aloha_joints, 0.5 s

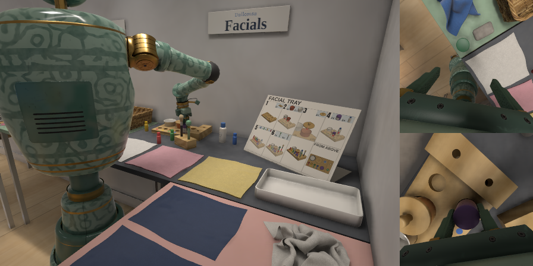R joints 57 69 -77 91 92 -84 131, 422 -475 57, 1 -14 -99, -99 -17 1, 47. L joints 96 25 -94 122 121 -104 129, 344 59 227, 0 0 -100, 0 -100 0, 110. Torso joints 376. Base. Camera -855 -193 448, 91 -26 -31, -27 -96 1
[1.669, 0.439, -1.647, 2.125, 2.109, -1.820, 2.260, 1.00, 1.001, 1.212, -1.341, 1.596, 1.602, -1.462, 2.280, 0.43, 0.376, 0.000, 0.000, 0.000]

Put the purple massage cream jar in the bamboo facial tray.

[1.669, 0.439, -1.647, 2.126, 2.109, -1.820, 2.260, 1.00, 0.989, 1.202, -1.344, 1.582, 1.588, -1.442, 2.273, 0.39, 0.376, 0.000, 0.000, 0.000]
